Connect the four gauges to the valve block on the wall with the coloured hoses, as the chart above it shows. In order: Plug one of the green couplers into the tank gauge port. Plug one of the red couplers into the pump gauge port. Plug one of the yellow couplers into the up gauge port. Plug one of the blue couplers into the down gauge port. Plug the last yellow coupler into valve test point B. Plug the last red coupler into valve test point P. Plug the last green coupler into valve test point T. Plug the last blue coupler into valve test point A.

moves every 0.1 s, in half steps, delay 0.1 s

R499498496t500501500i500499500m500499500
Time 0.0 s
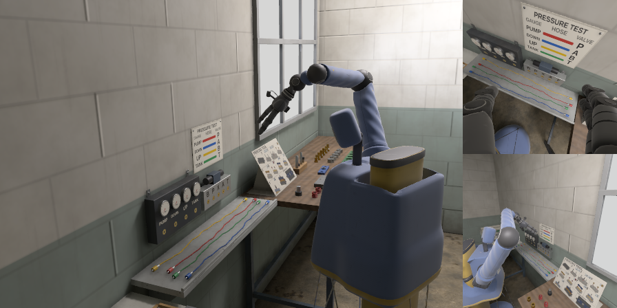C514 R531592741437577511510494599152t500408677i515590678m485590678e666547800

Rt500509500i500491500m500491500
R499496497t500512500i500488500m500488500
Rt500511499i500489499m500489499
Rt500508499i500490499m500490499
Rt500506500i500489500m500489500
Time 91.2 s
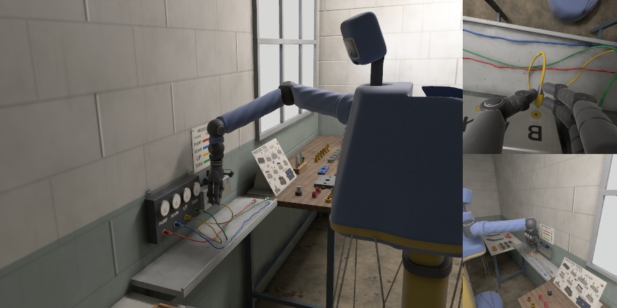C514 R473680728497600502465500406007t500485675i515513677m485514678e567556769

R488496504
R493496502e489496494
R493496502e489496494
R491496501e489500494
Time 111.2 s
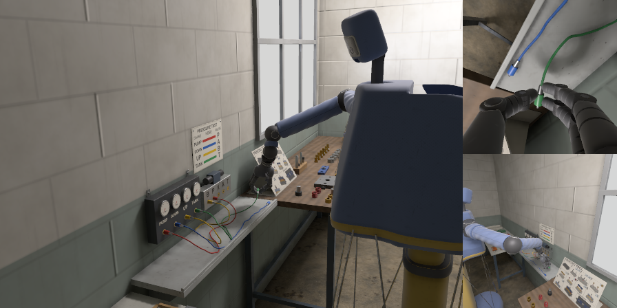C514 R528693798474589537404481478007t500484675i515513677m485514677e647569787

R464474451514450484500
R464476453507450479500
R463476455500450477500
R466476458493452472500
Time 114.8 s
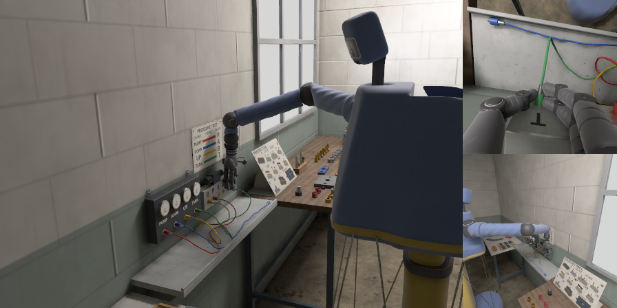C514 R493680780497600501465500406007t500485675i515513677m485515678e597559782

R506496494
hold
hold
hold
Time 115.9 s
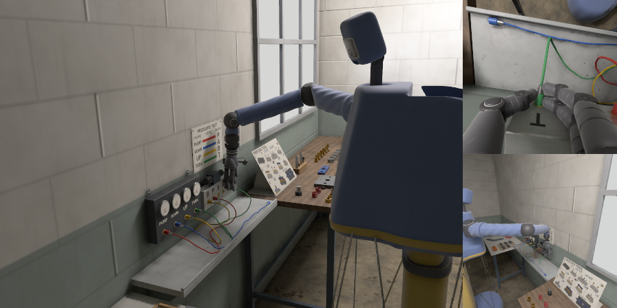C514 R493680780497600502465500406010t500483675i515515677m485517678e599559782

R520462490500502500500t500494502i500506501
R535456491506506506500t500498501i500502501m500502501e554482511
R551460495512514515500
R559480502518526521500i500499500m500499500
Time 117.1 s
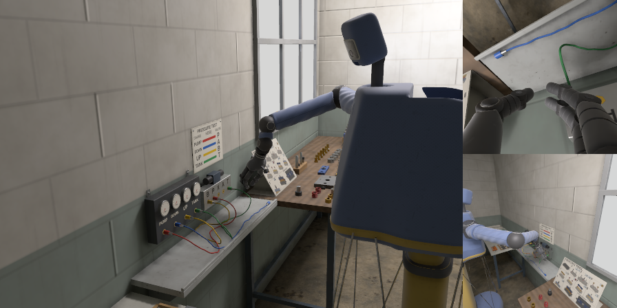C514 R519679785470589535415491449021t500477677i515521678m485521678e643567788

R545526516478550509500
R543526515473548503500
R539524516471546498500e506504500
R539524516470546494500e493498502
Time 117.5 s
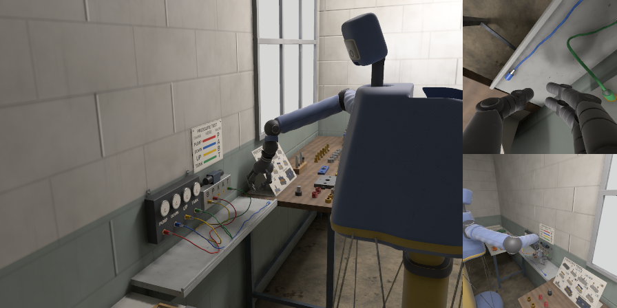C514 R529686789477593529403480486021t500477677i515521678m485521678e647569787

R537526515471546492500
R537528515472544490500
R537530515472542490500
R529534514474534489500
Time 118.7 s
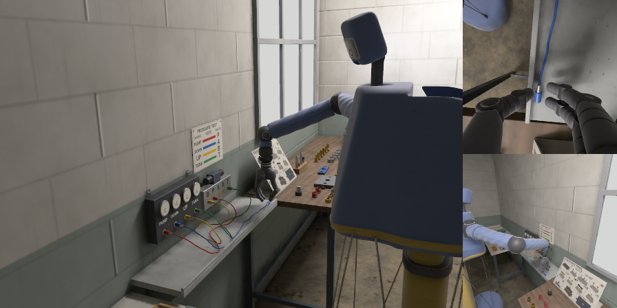C514 R540703795500600500408500540021t500477677i515521678m485521678e639573788

hold
R499506510502496501500e489496500
R499514521502492501500e487500500
R498516518500492500500
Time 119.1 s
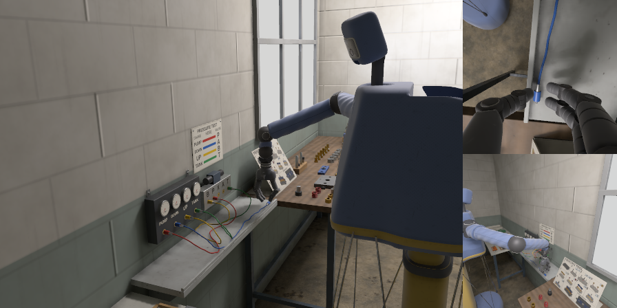C514 R540704797500600500407500538021t500477677i515521678m485521678e638572788

R499512508
R497506501
R496504501
R490504505t500501500
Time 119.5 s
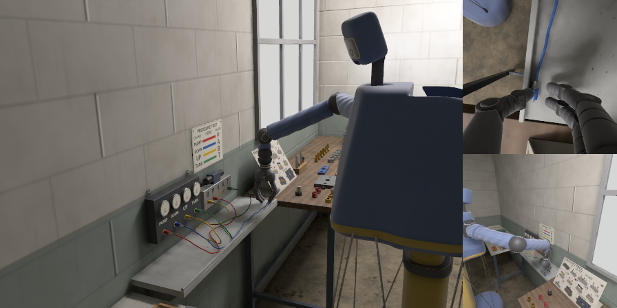C514 R539706799501600500406501535022t500477677i515521678m485521678e635573788

R483504507
R480502508
R478498507
R481498506
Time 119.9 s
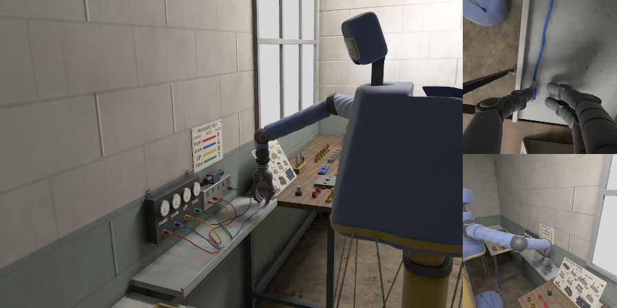C514 R535707801501600500406501535021t500478676i515521678m485521678e631573788

R482498504
R489498502
hold
R509496493
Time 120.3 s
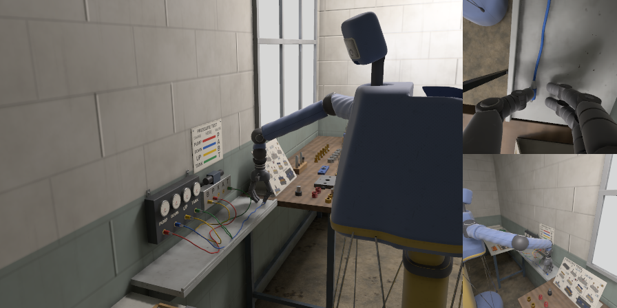C514 R533707802501600500406501535021t500478676i515521678m485521678e629573788

R518494485
R522492485
R521490484
hold
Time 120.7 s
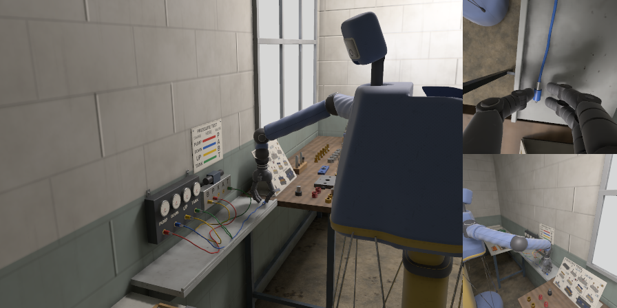C514 R536706800500600500406500535020t500478677i515521678m485521678e632573788

hold
hold
hold
hold
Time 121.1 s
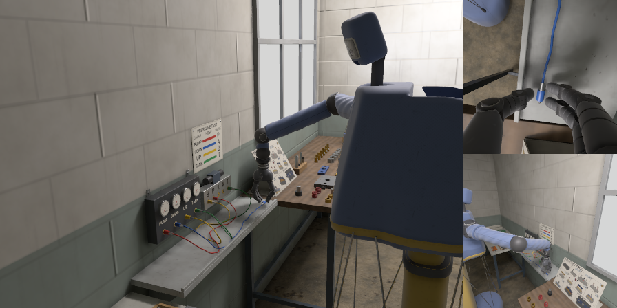C514 R537706800500600500406500535020t500478677i515521678m485521678e634573788

hold
R503496497
R505496498
hold
hold
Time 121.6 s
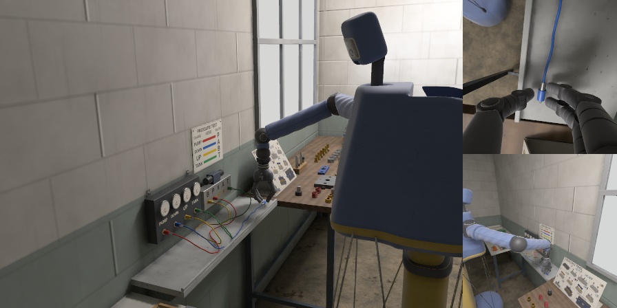C514 R537706800500600500406500535020t500478677i515521678m485521678e635573788

hold
R496504499
R492512499
R494516498
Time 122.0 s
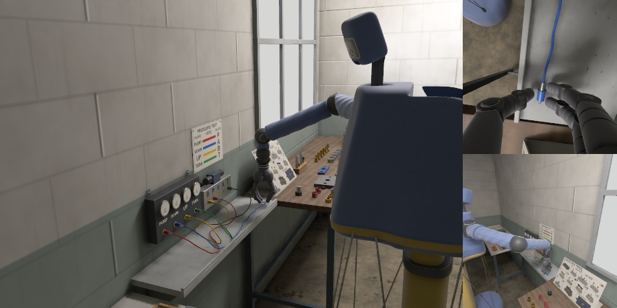C514 R537707800500600500406500535020t500478677i515521678m485521678e634574788

R499514497t500504500i500495500m500496500e487506500
R501508498t500505500i500494500m500495500e492502499
R501502498t500505500i500494500m500495500e496502499
Rt500505500i500494500m500495500e494506500
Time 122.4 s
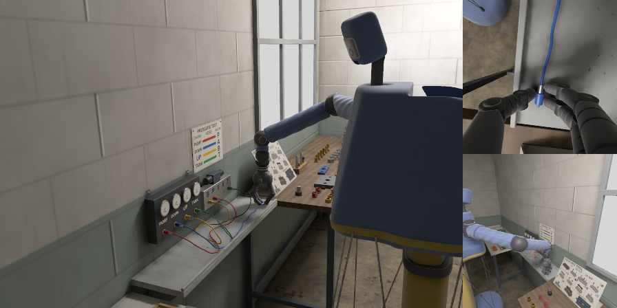C514 R536710800500600500406500535012t500482677i515516678m485517678e632574788

Rt500500499i500494500m500499500
Rt500512495i500491496m500491496
Rt500525487i500482491m500481491
Rt500534481i500476487m500474487
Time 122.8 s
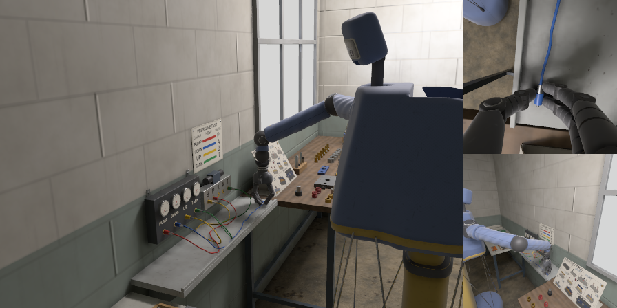C514 R536710800500600500406500535008t500483676i515513678m485515678e632574788

Ri500475488
hold
hold
hold
R499480491
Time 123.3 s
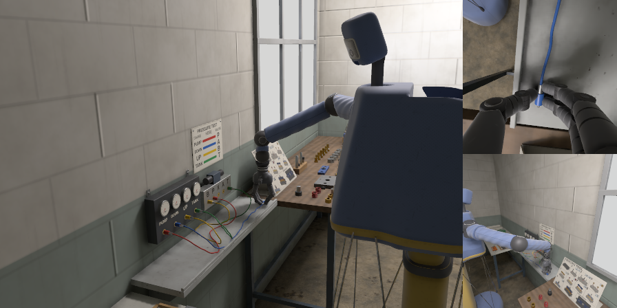C514 R536710800500600500406500535007t500485675i515513677m485515677e632574788

R497460484503498503500
R491444478514490509500
R487438472524482515500
R482440468530472517500e542484500
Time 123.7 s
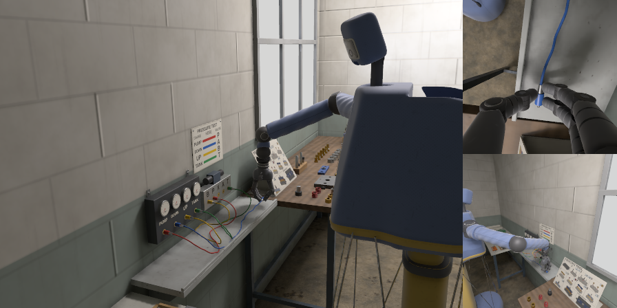C514 R534702797495600507405493531007t500485675i515513678m485515677e636572788

R480446467534466516500e539486499
R476454466535462515500
R475456468536460511500
R475458468539458510500
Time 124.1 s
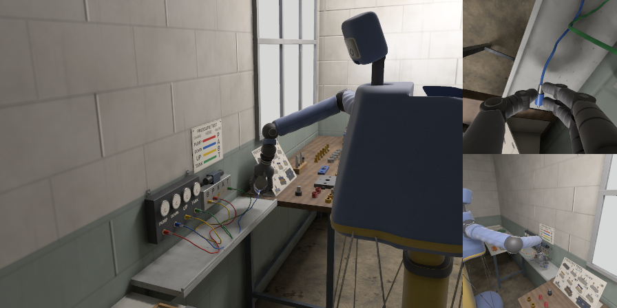C514 R528690791477593530403477497007t500485675i515513678m485515677e646569787

R473458467537460509500
R469456461533456503500
R464454458528454493500
R459456454519452483500e465478502
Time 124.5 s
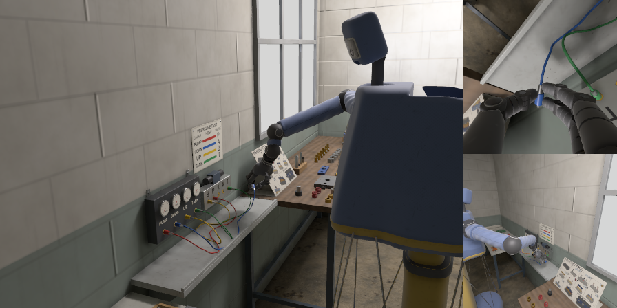C514 R521681783464583542410481460007t500485675i515513678m485515677e646569787

R455460452508452477500
R455468452497454471500
R459478454491458467500
R458486456487458466500
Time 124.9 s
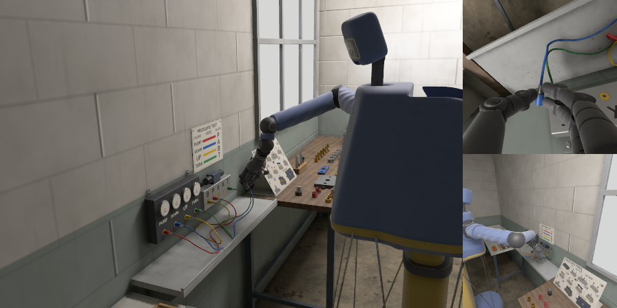C514 R512675774468590531427498431007t500485675i515513678m485515677e633563788

R458490456485458465500
R455494454484460467500e406472490
R451500459484462469500
R447510475480470472500
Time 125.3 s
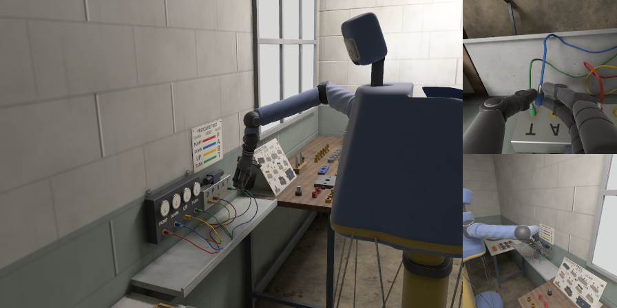C514 R503675764484598513452504412007t500485675i515513678m485515677e613557785

R450518491481480476500
R461520503488490485500
R472516507494496492500
R488508504
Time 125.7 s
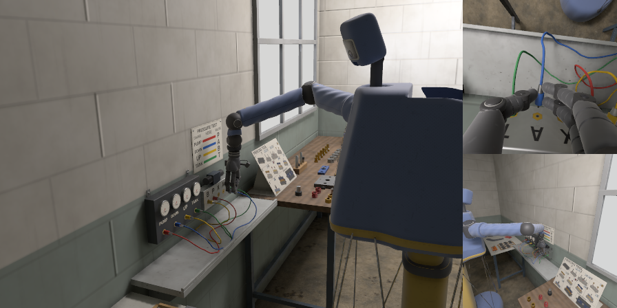C514 R494680764497600501461500408007t500485675i515513678m485515677e597558782

R496500499
hold
hold
hold
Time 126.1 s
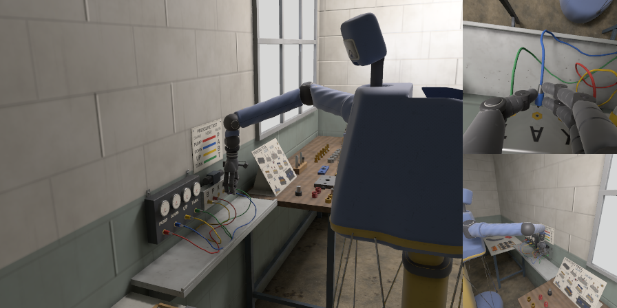C514 R493680764497600502461500408007t500485675i515513678m485515677e596558781

hold
R501498498
R501498498
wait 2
R488496504
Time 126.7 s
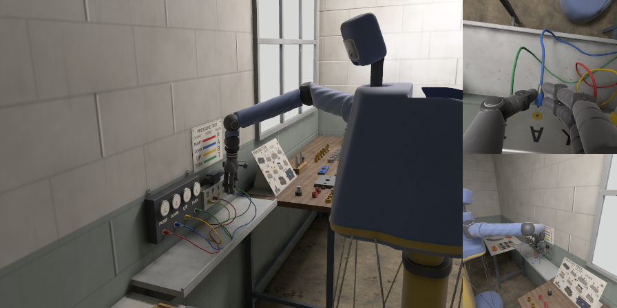C514 R493680765497600502461500408007t500485675i515513678m485515677e596558781

R475494510500502500500
R478494507
R487496502
R491496501
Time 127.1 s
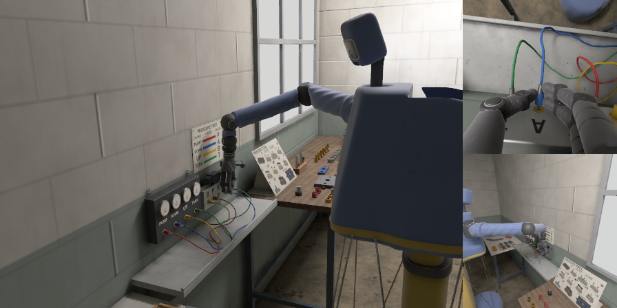C514 R489680767497600501461500408007t500485675i515513678m485515677e592558780

R493496502
R493496502
R489496502
R486496504
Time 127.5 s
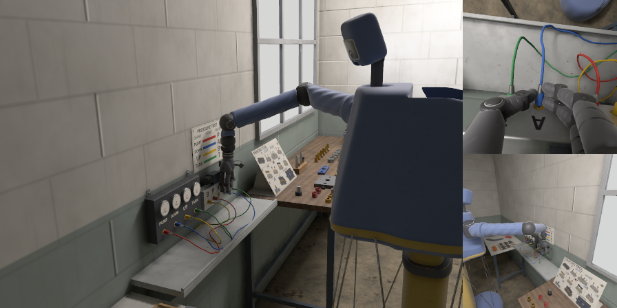C514 R488680767497600501461500408007t500485675i515513678m485515677e591558780

R485496505
R485496507
R483496507e485494495
Re487494495
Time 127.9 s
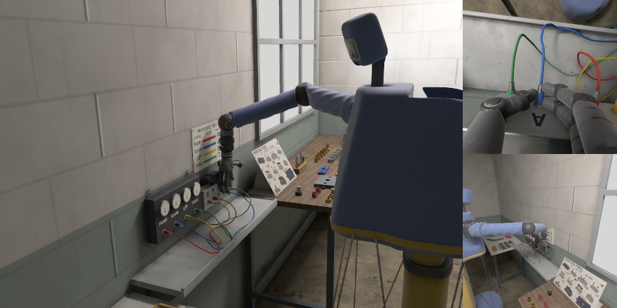C514 R487680768498600501461500408007t500485675i515513678m485515677e589558779

hold
hold
R493496502
R499496497
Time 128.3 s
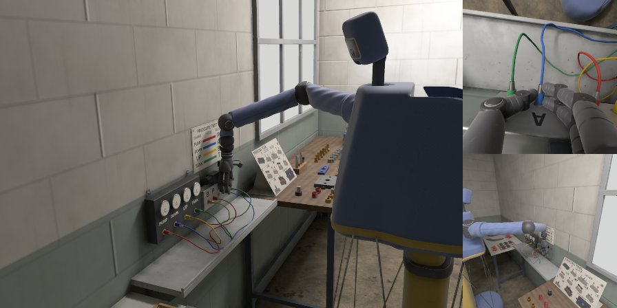C514 R487680768497600501462500408007t500485675i515513678m485515677e589558779

R503496497
R506496496
hold
R504496495
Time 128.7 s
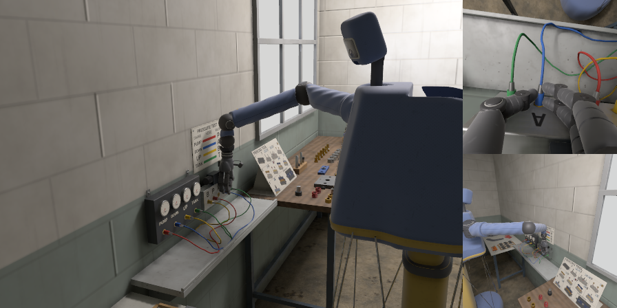C514 R487680768497600502461500408007t500485675i515513678m485515677e591557780

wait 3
Rt500528485i500478489m500477489
R503496497t500515493i500490495m500488495
R503494497t500499499i500503499m500501499
R504490495t500493501i500508500m500505500
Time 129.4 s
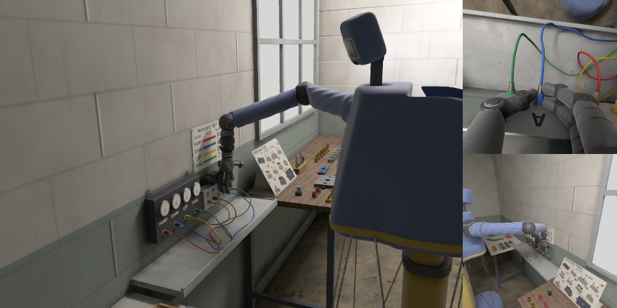C514 R487680768497600502461500408008t500485675i515514678m485516678e591557780

R509478493t500492502i500508501m500505501
R514462490i500506501m500505501
R524446485502500505500t500498501i500502501m500502501
R535436480505500510500
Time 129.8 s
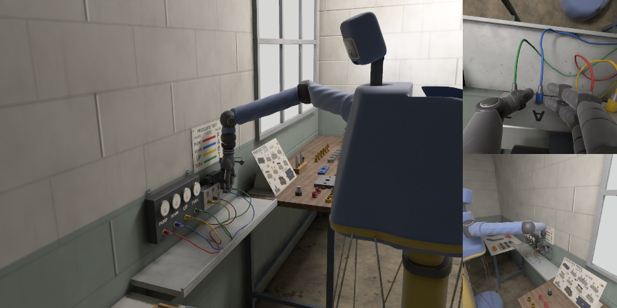C514 R490673766495600502461500408022t500477677i515521678m485521678e596555781

R549438477510498519500m500499500
R559446472514498526500t500501500i500499500e613498523
R565456466516498531500e626508521
R568464465516498533500e631514515
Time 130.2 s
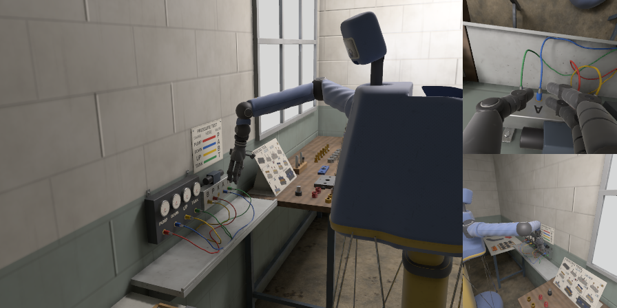C514 R501661761477597512461502408021t500478677i515521678m485521678e619553786

R566470464516496531500
R566470464515496529500
R561472466512498526500
R553478470510498520500
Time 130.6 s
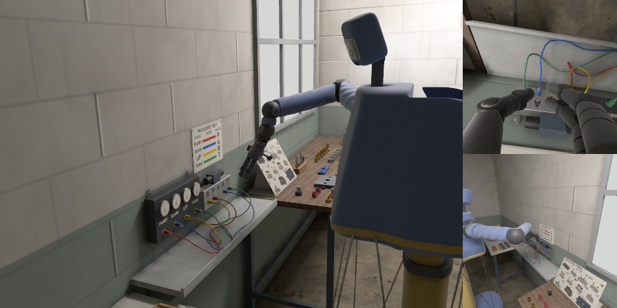C514 R514655754456587522462504407021t500478677i515521678m485521678e644558787

R542482477506498513500
R529484483502500505500
R515490488
hold
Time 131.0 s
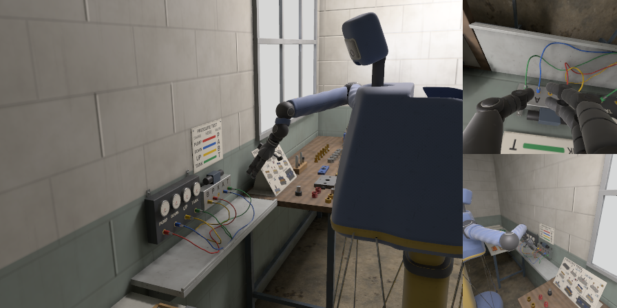C514 R521652751451584524463505407020t500478677i515521678m485521678e652561786

hold
hold
hold
hold
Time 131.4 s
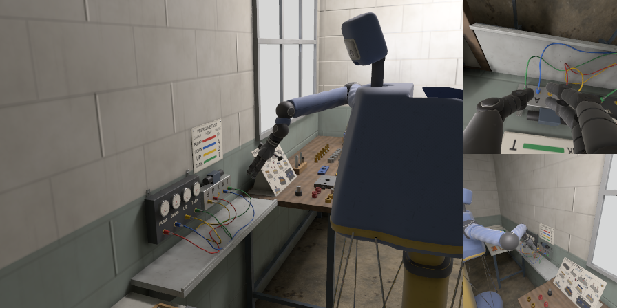C514 R521652751451584524462505407021t500478677i515521678m485521678e652561786

hold
R501496496
hold
hold
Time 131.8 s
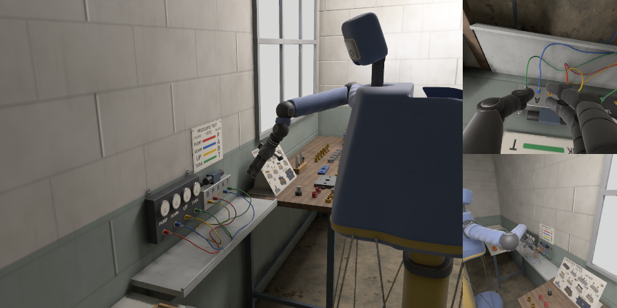C514 R521652751451584524463505407021t500478677i515521678m485521678e653561786

hold
hold
hold
hold
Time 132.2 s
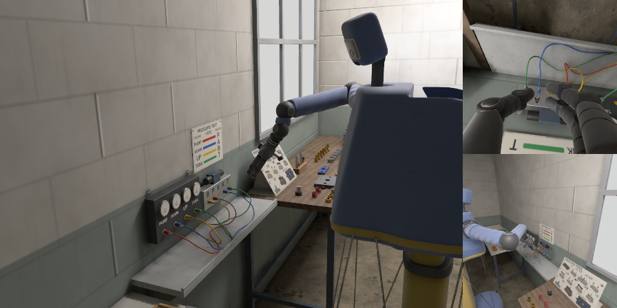C514 R521652751451584524463505407021t500478677i515521678m485521678e652561786

done
